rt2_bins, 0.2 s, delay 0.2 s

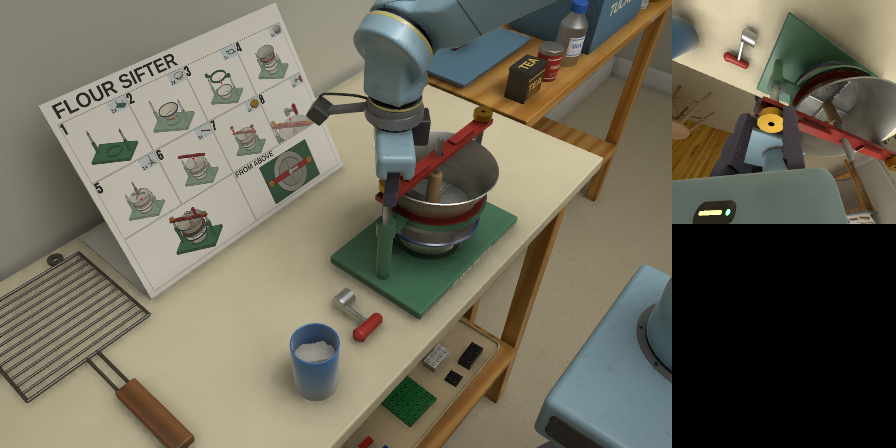R 464 190 1012, 0 1 -100, 65 -76 0, 36. Camera 101 701 1509, 49 -55 -68, -75 -66 0

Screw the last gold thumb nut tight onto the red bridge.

0 130 132 129 126 127 203 128
